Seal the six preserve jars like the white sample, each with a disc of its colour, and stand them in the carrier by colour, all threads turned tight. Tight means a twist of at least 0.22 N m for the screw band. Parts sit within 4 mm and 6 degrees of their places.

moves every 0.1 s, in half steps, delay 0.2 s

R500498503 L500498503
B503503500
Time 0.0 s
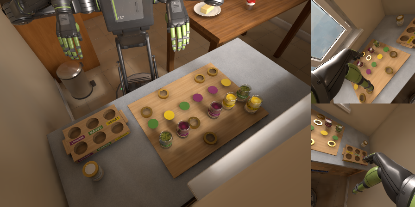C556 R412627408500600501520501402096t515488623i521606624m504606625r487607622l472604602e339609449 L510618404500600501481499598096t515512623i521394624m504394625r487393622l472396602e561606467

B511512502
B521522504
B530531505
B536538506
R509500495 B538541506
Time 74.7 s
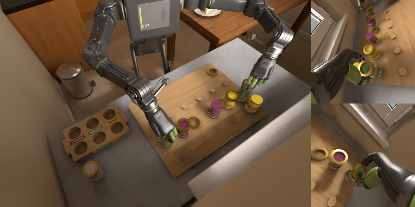C556 R502672327500600500567500426053t515513624i524580625m506580625r490542556l478541551e429631397 L602672388500600500554500584053t515487624i524419626m506420625r490457556l478459551e617630481

R497516503 L499514501
R497510503t501513499i499494500m500494499 L499510501t501487499i499506499m500507499
R497506503t500504500i500498500m500498500 Lt500496500i500502500m500502500
R497506503t500499500i500501500m500501500 L499502501t500501500i500499500m500499500
Rt500497500i500503500m500503500 Lt500503500i500497500m500497500
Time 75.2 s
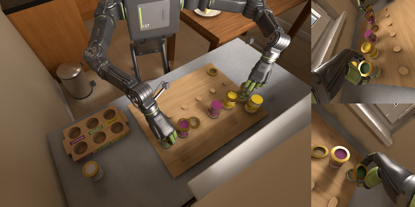C556 R501676327500600500567500426053t516512624i524581625m506581625r490542556l478541551e429633397 L602677387500600500554500584053t515488625i523419625m506420625r490457556l478459551e617631481

Rt500495500i500505500m500505500 Lt500505500i500495500m500495500
Rt500493500i500507500m500507500r500500503l500500503 Lt500507500i500493500m500493500r500502504l500501504
R497494503t500495500m500505500r500499504l500499503 L497494503t500505500i500495500r500501503l500501503
R497480503i499502500r500500505l501498506 L496482501t500502500r500502506l501502506
R501464504r500499505l500499504 L496470504r500500504l500500503
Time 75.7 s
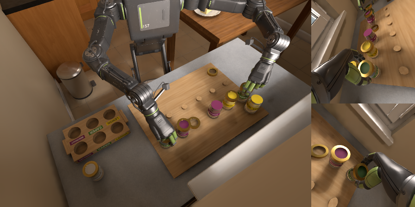C556 R501677327500600500567500426067t515506625i524588625m506588625r490542558l478541552e429633397 L602677387500600500554500584067t515495625i524412626m506413625r490458558l478459553e617631481

R518452516500492500500r500500503l500500503 L487468518r500500504l500500503
R542450532500484500500r500500502l500500502e523472498 L476472536r500500502l500500502
R571466554500474500500t500501500r500500502e533480500 L461484564r500500502
R590490569500464500500 L448498588r500500502
R597516574500458500500r500499501l501500501 L441512597l501500501
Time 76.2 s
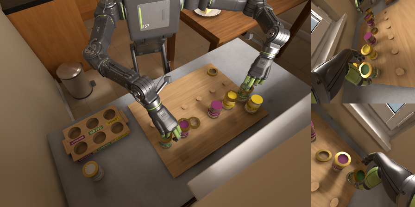C556 R508667331500600500573500432069t515504624i523589625m506589625r490542564l478540558e433628396 L599671393501600500554500584069t515495625i524411626m506412625r490459564l478460558e619629488

R593536569500458500500r500499501 L436520599r500501501
R576558557500464500500 L436526599
R558568544500470497500 L436530596
R533558526500482497500 L442534587
R511540512500490500500 L451536576
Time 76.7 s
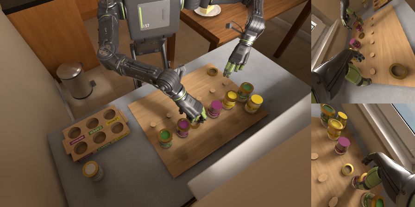C556 R533677350499600500593501463069t515505624i523589625m506589625r490540566l479540559e447636398 L583676419501600500554500584069t515495625i524411626m506412625r490460566l479460559e619626512

R500518503 L466530551
L479522528
R497500500 L493514510501500501500
L497504503
hold
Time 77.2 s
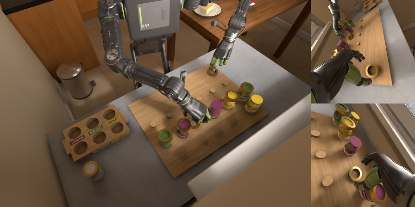C556 R536684352500600500595500469069t515505624i523589625m506589625r490540566l479540559e450639399 L573684434501600500555500584069t515495625i524411626m506412625r490460566l479460559e617623521

R497496503
hold
L499498501
hold
hold
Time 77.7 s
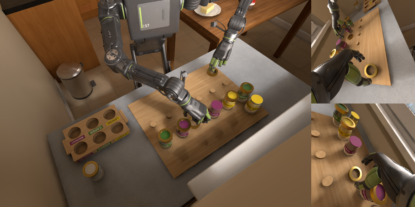C556 R536685352500600500595500469069t515505624i523589625m506589625r490540566l479540559e449639399 L573685434500600500554500584069t515495625i524411626m506412625r490460566l479460559e617623521

R499512501 L499510501
R499526501 L499524501
R499536501e504512504 L497534500
R499536501 L497538500
R499534501 L499532501
R499526501t500506500i500494500m500494500 L497524503t500495500i500505500m500506500
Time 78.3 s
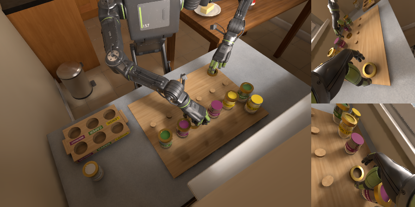C556 R536691352500600500595500469069t515505624i523589625m506589625r490540566l479540559e450642400 L573691434500600500555500584069t515495625i524411626m506412625r490460566l479460559e618624519

R499516501t500512500i500488500m500488500 L497518503t500489500i500511500m500512500
R497510503t500511500i500488500m500488500 L499510501t500489500i500511500m500512500
R497504503t499500500i501500500m500500499 L497504500t500490500i500506500m500505500
Rt500506500i500499500m500500499r500500499 Lt500498500i500501500m500501500
Rt501512499i499496500m500497499r500500497l500500497 Lt500491499i499503500m500503499r500500498l500500498
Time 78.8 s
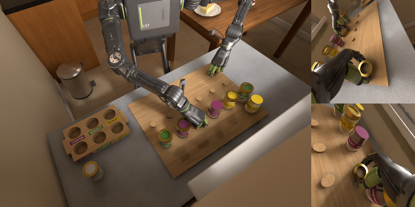C556 R536696352500600500595500469054t515511625i524581626m506581626r490540566l479540559e451644401 L573696434500600500555500584054t515489625i524419626m506420626r490460566l479460559e618625518

Rt501515498i499493499m500494499 Lt501484498i499506499m500507498r500500497
Rr500500497 Lr500500497l501500497
R499498501t501516498i499490499m500491499r500500497l501501498 L499496501t502483498i500509499m500509498r500500497
R499486501l501501498 L499484501r500500497l501500498
R499468501500502500500r500500497l500501498 L500466497r500500497l500500498
